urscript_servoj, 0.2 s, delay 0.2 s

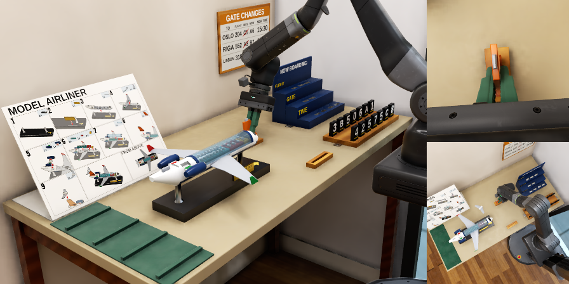R joints -13 46 80 30 52 84, 578 154 50, -1 41 -91, 100 1 0, 6. Torso joints 422. Base. Camera -342 1382 596, 62 -70 -36, -76 -65 -4
servoj([-0.2304, 0.8101, 1.3934, 0.5243, 0.9147, 1.4708])
rq_move(241)
set_torso([0.422])
set_base([0.000, 0.000, 0.0000])

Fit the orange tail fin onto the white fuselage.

servoj([-0.2353, 0.6788, 1.3541, 0.4707, 1.0625, 1.5722])
rq_move(255)
